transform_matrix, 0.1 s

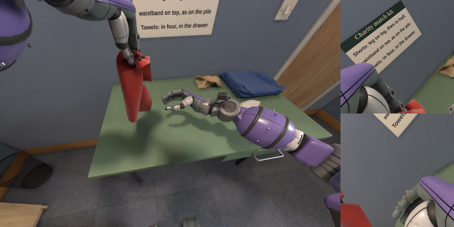R 503 -47 941, -11 99 -13, 99 11 0, 37, tips 15 21 124, 21 72 125, 4 73 125, -13 74 121. L 482 31 1133, 24 -9 -97, -91 33 -26, 4, tips 11 -31 125, 23 -48 125, 4 -52 127, -13 -48 122. Base. Head -9 49. Camera 181 -12 1246, 65 -10 -75, -15 -99 0
right matrix: -0.012 0.994 -0.107 0.503 0.125 0.108 0.986 -0.047 0.992 -0.001 -0.125 0.941; gripper: 0.037; thumb: 0.015 0.021 0.124; index: 0.021 0.072 0.125; middle: 0.004 0.073 0.125; ring: -0.013 0.074 0.121
left matrix: -0.340 -0.908 0.244 0.482 -0.940 0.329 -0.087 0.031 -0.002 -0.259 -0.966 1.133; gripper: 0.004; thumb: 0.011 -0.031 0.125; index: 0.023 -0.048 0.125; middle: 0.004 -0.052 0.127; ring: -0.013 -0.048 0.122
base: 0.000 0.000 0.000
head: -0.152 0.851

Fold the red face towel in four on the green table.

right matrix: -0.009 0.994 -0.112 0.503 0.105 0.112 0.988 -0.021 0.994 -0.002 -0.105 0.936; gripper: 0.038; thumb: 0.015 0.020 0.124; index: 0.021 0.073 0.125
left matrix: -0.340 -0.908 0.245 0.482 -0.940 0.329 -0.088 0.031 -0.001 -0.260 -0.966 1.133; gripper: 0.000; thumb: 0.017 -0.055 0.118; index: 0.020 -0.038 0.121; middle: 0.005 -0.044 0.122; ring: -0.013 -0.048 0.121
